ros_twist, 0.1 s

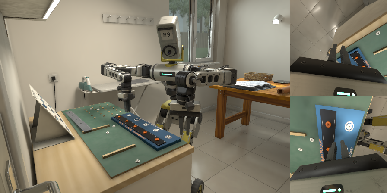R 370 -142 883, 0 0 -100, -100 -1 0, 14. L 555 335 931, 0 0 -100, 37 -93 0, 14. Base. Camera 1158 608 1245, -77 -59 -25, -60 80 -4

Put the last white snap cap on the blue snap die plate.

right_twist: {linear: {x: -0.031, y: -0.229, z: -0.010}, angular: {x: -0.01, y: 0.00, z: 0.23}}
right_gripper: {position: 0.014}
left_twist: {linear: {x: 0.000, y: 0.000, z: 0.000}, angular: {x: 0.00, y: 0.00, z: 0.00}}
left_gripper: {position: 0.014}
cmd_vel: {linear: {x: 0.000, y: 0.000}, angular: {z: 0.00}}
